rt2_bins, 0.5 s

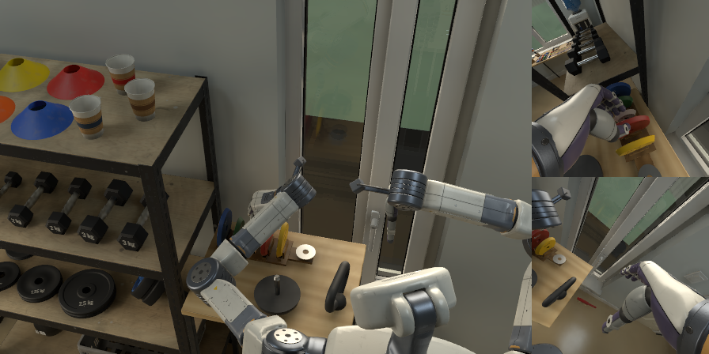R 448 50 391, 0 0 -100, 100 0 0, 96, tips 15 -12 123, 21 106 124, 4 106 125, -13 107 122, -28 104 102. L 621 399 173, 34 0 -94, -2 -100 0, 24, tips 15 -27 125, 21 -66 126, 4 -66 125, -12 -67 122, -28 -69 109. Base. Camera -564 80 1408, 72 20 -67, 24 -97 -3

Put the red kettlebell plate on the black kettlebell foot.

0 128 128 128 128 128 128 0 128 128 128 128 128 128 128 128 128 128 128 128 128 128 128 127 128 104 128 128 128 192 128 128 128 128 128 128 128 128 128 128 128 128 128 128 128 128 128 128
